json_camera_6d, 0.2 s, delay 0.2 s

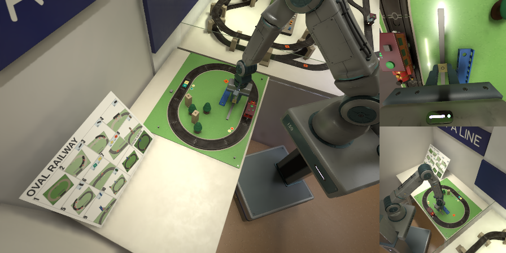R 238 -140 1000, -2 51 86, -94 -30 16, 22. Base. Camera 1617, 2 -51 -86
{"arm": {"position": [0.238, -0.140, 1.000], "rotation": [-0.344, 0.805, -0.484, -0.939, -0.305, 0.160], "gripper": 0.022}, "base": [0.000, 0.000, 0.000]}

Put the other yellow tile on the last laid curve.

{"arm": {"position": [0.235, -0.118, 0.920], "rotation": [-0.471, 0.754, -0.458, -0.882, -0.415, 0.223], "gripper": 0.017}, "base": [0.000, 0.000, 0.000]}
